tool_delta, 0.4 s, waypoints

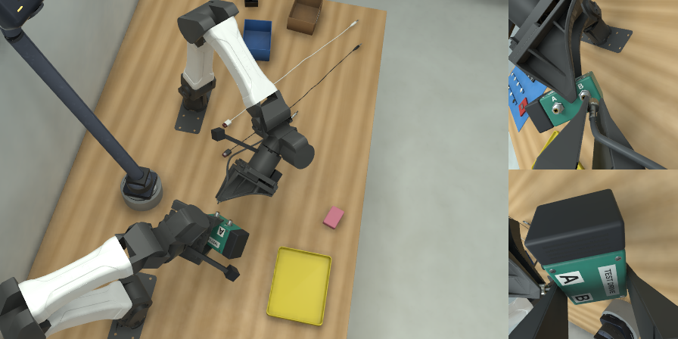R -37 1209 499, 29 76 59, -32 65 -68, 60. L -25 1178 576, -51 48 -71, -24 71 66, 12. Camera 2168, 4 88 48, 100 -4 0

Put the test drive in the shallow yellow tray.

R500500500500500500490 L500497500503501488495
